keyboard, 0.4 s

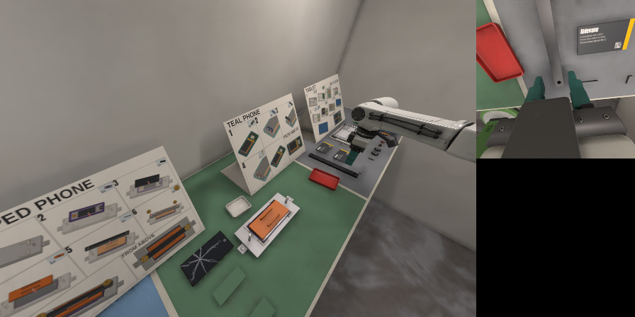R 485 465 543, 0 100 0, 68 0 73, 44. Base. Head -44 40. Camera 539, 0 65 76, 100 0 0

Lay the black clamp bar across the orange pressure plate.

> a3 f47 w4
